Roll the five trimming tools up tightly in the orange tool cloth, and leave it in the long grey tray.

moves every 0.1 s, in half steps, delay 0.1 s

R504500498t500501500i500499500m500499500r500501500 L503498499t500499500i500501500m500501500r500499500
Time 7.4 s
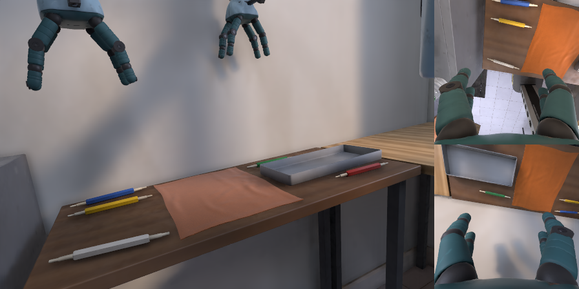C510 R527469425500600500417500444112t519434631i519566631m481566631r481434631e596427394 L454484347500600500583500556112t519566631i519434631m481434631r481566631e462441272

R514514497500484500500t500512500i500488500m500488500r500512500 L502508508500482500500t500488500i500512500m500512500r500488500
R530540493500458500500 L499522521500456500500
R544562490500434500500t500511500i500489500m500489500r500511500 L498536534500430500500t500489500i500511500m500511500r500489500
R554576489500420500500t500510499i500490499m500490499r500510499 L495544542500416500500t500489500i500511500m500511500r500489500
R556580486499416502500t500511500i500490500m500490500r500510500 L495546546502410501500t500489500i500511500m500511500r500489500
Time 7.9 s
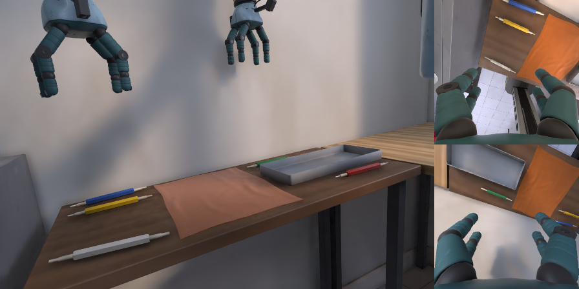C510 R531475425500600501432501427091t519447631i519554632m481554632r481446632e601427396 L453488350501600500567500574091t519553631i519446631m481446631r481554631e461441274

R556582486500414500500t500511500i500489500m500489500r500511500 L493548545501408503500t500489500i500511500m500511500r500489500
R556582486500414500500t500512500i500489500m500489500r500511500 L494548543501408503500t500489500i500511500m500511500r500489500e505500548
R556582486498414499500t500512500i500489500m500489500r500511500 L494550543502408501500t500489500i500511500m500511500r500489500
R556582486498414499500t500512500i500489500m500489500r500511500 L493548545502408501500t500489500i500511500m500511500r500489500
R556582486498414499500t500512500i500489500m500489500r500511500 L493548545502408501500t500488500i500511500m500511500r500489500
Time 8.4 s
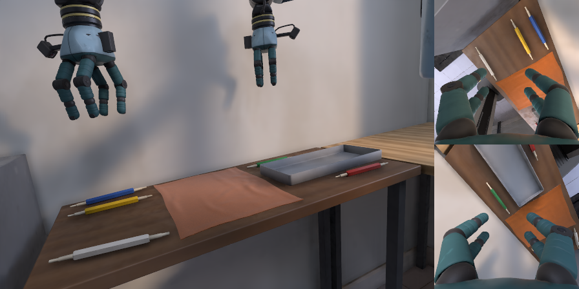C510 R541491422500600501483501401057t519465631i519538631m481538631r481462631e615433403 L452498359500600500512500599058t519536631i519462632m481462632r481538632e462442283

R556582486498412499500t500512500i500488500m500488500r500512500 L493548545502408501500t500488500i500512500m500512500r500488500
R556582486500412500500t500505500i500488500m500488500r500512500e551534513 L493548545502408501500t500494500i500512500m500512500r500488500
R546566487500430500500t500505500i500494500m500494500r500506500 L497538536502424501500t500494499i500506499m500506499r500494499
R530540490500456500500i500494500m500494500r500506500 L498524522i500506499m500506499r500494499
Rt500505499i500495499m500495499r500505499 Lt500493499i500508498m500508498r500492498
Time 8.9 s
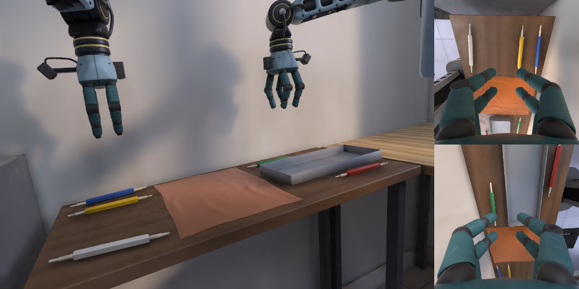C510 R551505420500600500534501406032t519477631i519524632m481524632r481476632e626439406 L450506367501600500458501591032t519524631i519476632m481476632r481525632e463444292

Rt500508498i500488497m500488497r500512497 Lt500500501i500501500m500501500r500499500
Rt500499500i500499500m500499500r500501500 L501500498t500495499i500508498m500508498r500492498
R501500498t500497500 Lt500502501i500499501m500499501r500501501
Rt500496501 Lt500501500
hold
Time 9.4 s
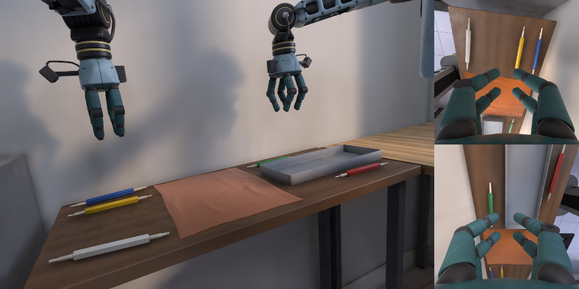C510 R552508420500600500542500409024t519480631i519520631m481520631r481480631e627440407 L450508369500600500450500587021t519519631i519482630m481482630r481518630e463445293

Ri500501500m500501500r500499500
R504498498 L504496498t500501500
hold
hold
L502498497
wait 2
B501501499
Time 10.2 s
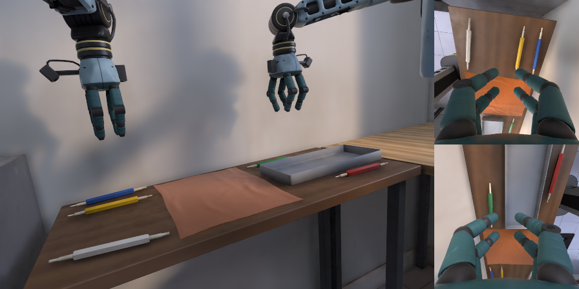C510 R552508420500600500542500409026t519479631i519521631m481521631r481479631e627440407 L450507369500600500450500587025t519521631i519480631m481480631r481521631e463445293

B506509493
B513521485
B519529478
B519528479
L497502498500498500500 B512518487
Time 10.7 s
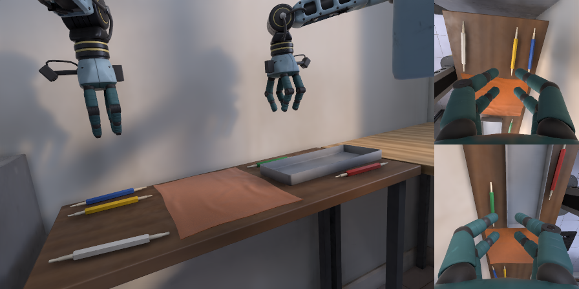C510 R550508421500600500539500408026t519479631i519521631m481521631r481479631e623440405 L445507374500600500453500588025t519521631i519479631m481479631r481521631e455445298

hold
hold
hold
hold
hold
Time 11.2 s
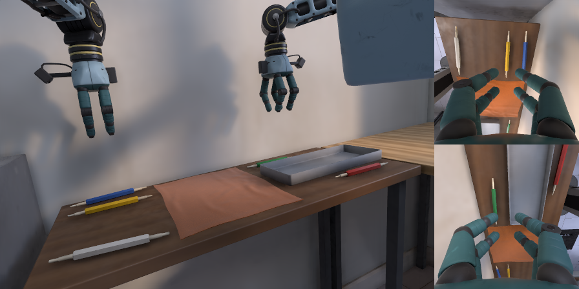C510 R548507421499600500537501407026t519479631i519521631m481521631r481479631e621440404 L442507376499600500455499589025t519521631i519479631m481479631r481521631e450444300

hold
hold
hold
hold
hold
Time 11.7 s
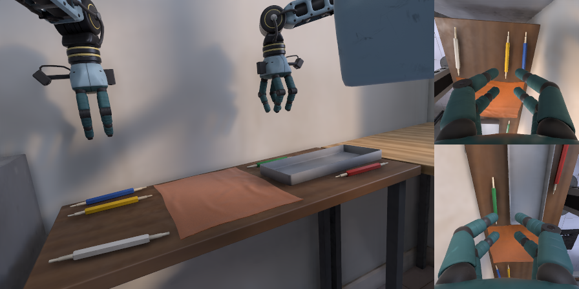C510 R546508421500600500537500407026t519479631i519521631m481521631r481479631e620440404 L441507377500600500455500589025t519521631i519479631m481479631r481521631e450444300

hold
R493528526 L498534499500506500500
R487558550 L496568498500514500500
R484588562500498500500 L496600500500516500500
R483606559 L496612500500514500500
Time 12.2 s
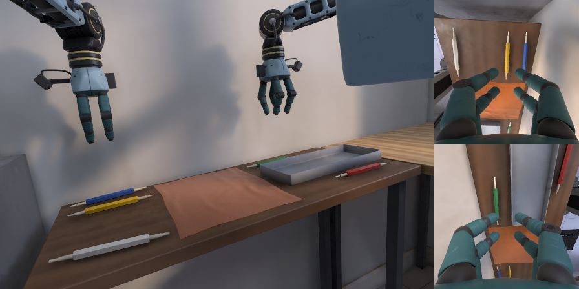C510 R546511424500600500537500407026t519479631i519521631m481521631r481479631e618442405 L441511377500600500457500590026t519521631i519479631m481479631r481521631e450446301

R490618540 L498616499
R495618522 L502608496
R501588507 L502578496
R502552501
L501516498
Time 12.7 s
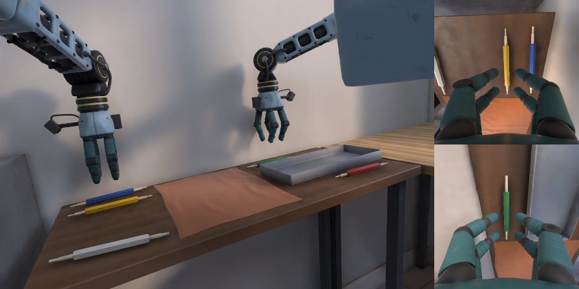C510 R543532432501600499538499407026t519479631i519521631m481521631r481479631e611453407 L440532377500600500462501593026t519521631i519479631m481479631r481521631e449455304

hold
hold
hold
L501536498500496500500
L502570496500494500500
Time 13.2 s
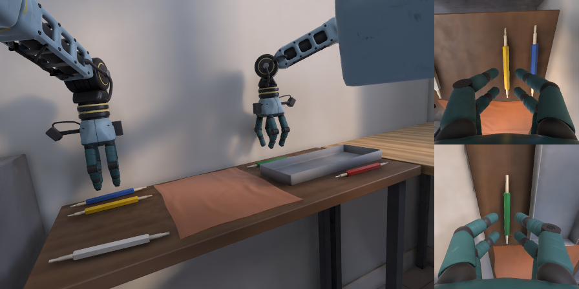C510 R543535432500600500538500407026t519479631i519521631m481521631r481479631e611454407 L440535377500600500462500593026t519521631i519479631m481479631r481521631e450456304

L504586497500494500500
L504578497
L502550496
L502526496
L501508498
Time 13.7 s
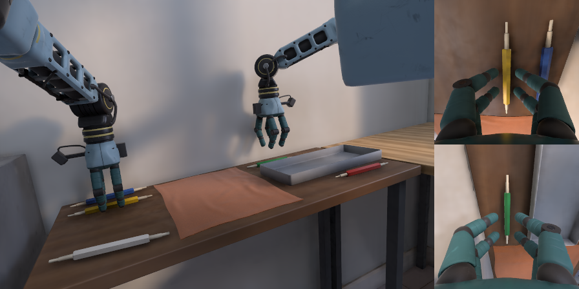C510 R543535433500600500538500407026t519479631i519521631m481521631r481479631e611454407 L440548377500600500460501592026t519521631i519479631m481479631r481521631e451462307

hold
Lm500499500
Li500499500
Lt500495500i500505500m500505500r500495500
L501504498
L501502498t500495500r500495500
